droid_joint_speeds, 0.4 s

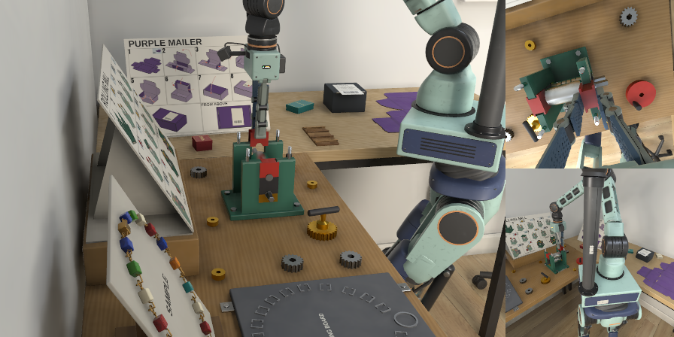R joints 3 35 55 108 -35 56 30, 394 285 174, 1 -1 -100, 60 -80 1, 23. Torso joints 389. Base. Camera -116 1446 633, 37 -83 -41, -91 -42 3

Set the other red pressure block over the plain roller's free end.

[-0.08, 0.08, -0.11, 0.06, -0.10, -0.14, 0.08, 1.00, 0.000, 0.000, 0.000, 0.000]
